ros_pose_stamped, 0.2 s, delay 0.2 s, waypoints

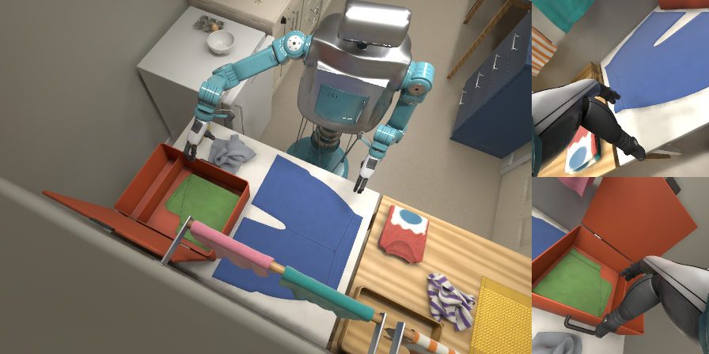R 546 -442 303, 0 0 -100, 95 -32 0, 96, tips 15 -12 123, 21 106 124, 4 106 125. L 370 178 127, 0 0 -100, -100 0 0, 96, tips 15 12 123, 21 -106 124, 4 -106 125. Base. Camera 995 -44 1278, -39 -12 -91, -34 94 2
right_pose: {position: {x: 0.5461, y: -0.4420, z: 0.3026}, orientation: {x: -0.814, y: -0.581, z: -0.003, w: 0.000}}
right_gripper: {position: 0.0960}
right_thumb: {thumb_x: 0.0150, thumb_y: -0.0120, thumb_z: 0.1231}
right_index: {index_x: 0.0212, index_y: 0.1056, index_z: 0.1243}
right_middle: {middle_x: 0.0040, middle_y: 0.1063, middle_z: 0.1253}
left_pose: {position: {x: 0.3697, y: 0.1777, z: 0.1270}, orientation: {x: 0.707, y: -0.707, z: 0.000, w: 0.000}}
left_gripper: {position: 0.0960}
left_thumb: {thumb_x: 0.0151, thumb_y: 0.0120, thumb_z: 0.1231}
left_index: {index_x: 0.0212, index_y: -0.1057, index_z: 0.1242}
left_middle: {middle_x: 0.0041, middle_y: -0.1062, middle_z: 0.1253}
base: {forward: 0.0000, left: 0.0000, turn_left: 0.000}

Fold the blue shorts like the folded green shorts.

right_pose: {position: {x: 0.5460, y: -0.4427, z: 0.3024}, orientation: {x: -0.810, y: -0.586, z: -0.002, w: 0.000}}
left_pose: {position: {x: 0.3695, y: 0.1770, z: 0.1272}, orientation: {x: 0.707, y: -0.707, z: 0.000, w: 0.000}}
base: {forward: 0.0149, left: 0.0625, turn_left: -0.107}
